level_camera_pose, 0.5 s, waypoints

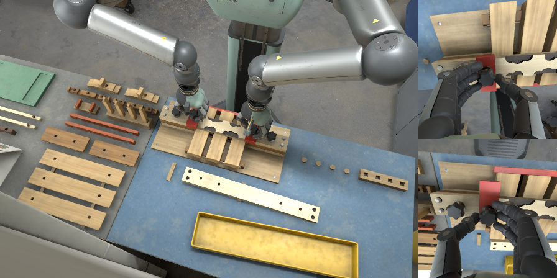R -84 959 578, 0 100 1, 99 0 -16, 29, tips 0 -22 144, 23 17 145, 0 24 147, -23 17 145. L 122 957 512, 1 100 -1, -89 1 45, 29, tips 0 23 144, 23 -17 146, 0 -24 147, -23 -17 146. Base. Camera 1064, -3 90 44, 100 3 0
R479740394500600501599500484029t500500500i500500500m500500500r500500500 L530739378501600499411501545029t500500500i500500500m500500500r500500500 B500500500

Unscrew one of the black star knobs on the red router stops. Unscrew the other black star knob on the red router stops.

R479740394500600501553500585014t500508497i500499500m500490498r500499500 L531739378500600499423499436013t500491498i500503499m500512497r500502499
